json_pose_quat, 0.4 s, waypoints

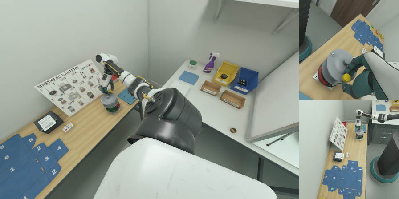R 482 -429 973, 0 0 -100, 18 98 0, 23, tips 15 28 124, 23 66 126, 6 66 125, -10 40 66, -22 39 59. Base. Head -69 54. Camera 19 -74 1553, 21 -55 -81, -93 -37 0
{"arm": {"position": [0.482, -0.429, 0.973], "rotation": [0.002, 0.092, 0.996, 0.001], "gripper": 0.023, "thumb": [0.015, 0.028, 0.124], "index": [0.023, 0.066, 0.126], "middle": [0.006, 0.066, 0.125], "ring": [-0.010, 0.040, 0.066], "little": [-0.022, 0.039, 0.059]}, "base": [0.000, 0.000, 0.000], "head": [-1.196, 0.940]}

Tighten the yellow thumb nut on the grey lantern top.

{"arm": {"position": [0.481, -0.429, 0.974], "rotation": [0.001, 0.043, 0.999, -0.001], "ring": [-0.010, 0.040, 0.065], "little": [-0.021, 0.039, 0.059]}, "head": [-1.195, 0.940]}
